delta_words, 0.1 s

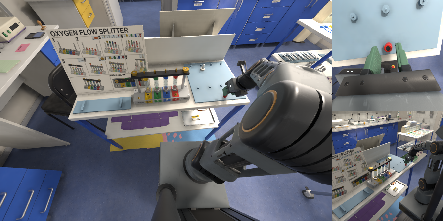R 327 439 381, -4 94 34, 99 0 11, 33. Base. Camera 495, 0 86 52, 100 0 0

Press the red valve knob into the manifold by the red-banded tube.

R down 11 B500500500
